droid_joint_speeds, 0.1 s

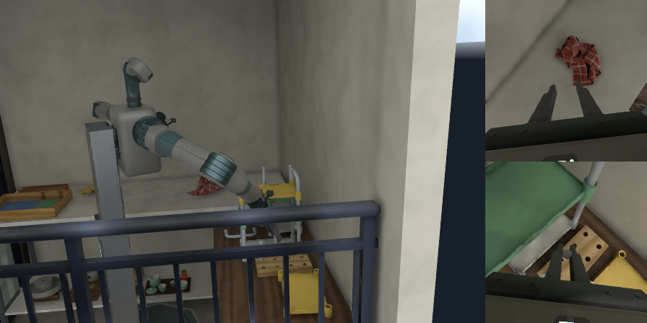R joints 69 75 -110 113 -140 33 48, 527 -436 134, 47 14 -87, 29 -96 1, 15. L joints 85 107 -99 140 -123 67 65, 370 546 324, 40 17 -90, 41 -91 0, 46. Torso joints 843. Base. Camera -284 -1939 972, 39 88 -27, 91 -41 -5

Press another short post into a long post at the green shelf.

[0.40, 0.04, 0.17, -0.13, 0.85, 0.28, -0.57, 1.00, 0.00, 0.00, 0.01, 0.00, 0.01, 0.01, 0.00, 0.64, -0.003, 0.000, 0.000, 0.00]
